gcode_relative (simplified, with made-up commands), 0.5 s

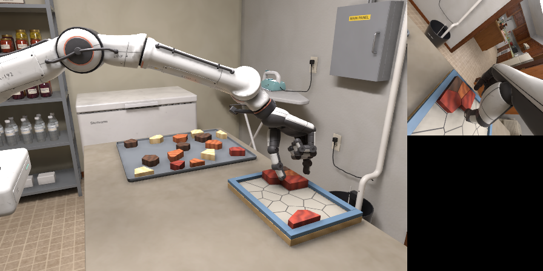R 915 -219 909, 0 -35 -94, 100 1 0, 41, tips 21 23 176, 21 110 178, 9 62 104, -14 59 91, -30 55 83. Base. Camera 382 -844 1283, 35 88 -32, 93 -38 -2

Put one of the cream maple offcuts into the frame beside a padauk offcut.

G91 G1 X-25.4 Y66.6 Z12.4 A4.0 B0.0 C10.4 S36.7
M100 (thumb) 0.0 1.7 0.3
M100 (index) 0.0 -1.9 -0.1
M100 (middle) 0.0 -0.1 1.0
M100 (ring) 0.1 -1.1 1.4
